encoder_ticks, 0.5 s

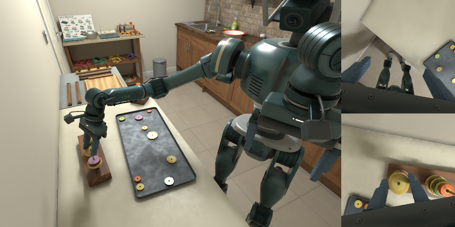R joints 43 49 -19 70 -129 85 0, 572 -497 151, 37 -2 -93, -6 -100 0, 42. L joints 122 21 -100 80 -61 97 -122, 474 81 404, 0 0 -100, 0 -100 0, 110. Torso joints 495. Base. Camera 807 68 690, -65 -49 -57, -60 80 0
2539,2609,1834,2849,579,3011,2045,42,3439,2291,908,2961,1355,3153,661,110,495,0,0,2048

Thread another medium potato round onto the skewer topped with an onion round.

2498,2595,1825,2820,573,2945,2035,57,3439,2291,908,2960,1355,3154,661,110,494,0,0,2048
